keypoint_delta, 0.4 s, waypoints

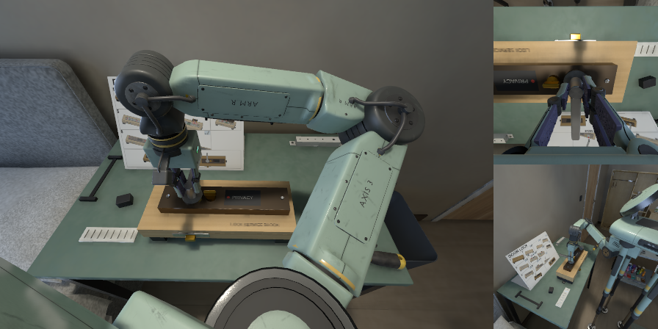R -134 372 268, 0 100 2, -100 0 3, 22. Base. Head 22 48. Camera 532, 0 74 67, 100 0 0

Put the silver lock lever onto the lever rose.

R500506500478500501522500499 B500500500 E499500
